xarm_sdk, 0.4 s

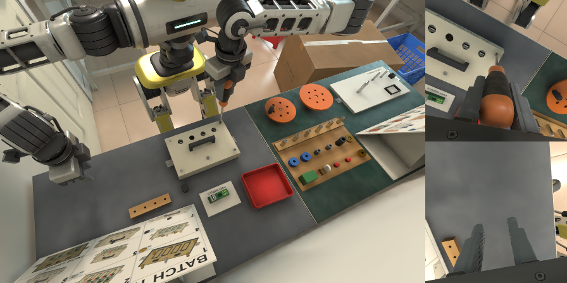R 291 -391 912, 0 0 -100, -100 9 0, 30. L 282 28 1004, 1 0 -100, -17 99 0, 29. Base. Camera 607 -212 1451, -40 26 -88, 48 88 5
right.set_servo_cartesian([291.3, -391.2, 912.2, 179.8, 0.2, -95.1])
right.set_gripper_position(231)
left.set_servo_cartesian([282.0, 27.7, 1003.6, 179.9, 0.8, -170.3])
left.set_gripper_position(222)
base.move(0.0, 0.0, 0.0)

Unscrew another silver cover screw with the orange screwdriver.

right.set_servo_cartesian([291.5, -391.2, 912.2, 179.8, 0.2, -95.1])
left.set_servo_cartesian([280.8, 28.3, 1000.7, 180.1, 0.2, -114.0])
left.set_gripper_position(10)
